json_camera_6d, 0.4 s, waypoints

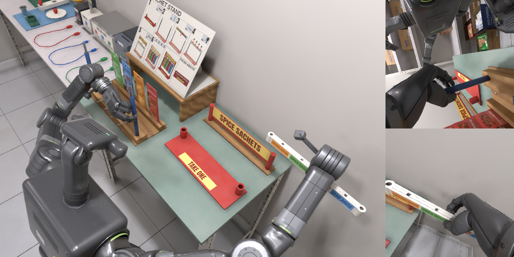R 379 131 935, -16 54 83, 78 -45 44, 15, tips 16 32 124, 24 62 125, 6 62 125, -10 43 56, -21 40 53. L -234 -55 1156, 80 36 48, -5 -75 66, 15, tips 15 -30 125, 23 -61 125, 6 -60 125, -10 -40 66, -21 -39 60. Base. Camera 1003, 5 -66 -75
{"right": {"position": [0.379, 0.131, 0.935], "rotation": [-0.610, -0.712, 0.349, 0.777, -0.449, 0.441], "gripper": 0.015, "thumb": [0.016, 0.032, 0.124], "index": [0.024, 0.062, 0.125], "middle": [0.006, 0.062, 0.125], "ring": [-0.010, 0.043, 0.056], "little": [-0.021, 0.040, 0.053]}, "left": {"position": [-0.234, -0.055, 1.156], "rotation": [-0.599, 0.550, 0.581, -0.055, -0.753, 0.656], "gripper": 0.015, "thumb": [0.015, -0.030, 0.125], "index": [0.023, -0.061, 0.125], "middle": [0.006, -0.060, 0.125], "ring": [-0.010, -0.040, 0.066], "little": [-0.021, -0.039, 0.060]}, "base": [0.000, 0.000, 0.000]}

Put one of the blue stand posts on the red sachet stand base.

{"right": {"position": [0.379, 0.131, 0.935], "rotation": [-0.610, -0.712, 0.349, 0.777, -0.449, 0.441], "gripper": 0.000, "thumb": [0.017, 0.048, 0.119], "index": [0.023, 0.055, 0.122], "middle": [0.006, 0.055, 0.121], "ring": [-0.011, 0.044, 0.055], "little": [-0.020, 0.040, 0.053]}, "left": {"position": [-0.234, -0.059, 1.152], "rotation": [-0.599, 0.551, 0.581, -0.055, -0.752, 0.657], "gripper": 0.000, "thumb": [0.016, -0.041, 0.122], "index": [0.023, -0.058, 0.124], "middle": [0.006, -0.055, 0.124], "ring": [-0.010, -0.040, 0.064], "little": [-0.021, -0.039, 0.058]}, "base": [0.000, 0.000, 0.000]}
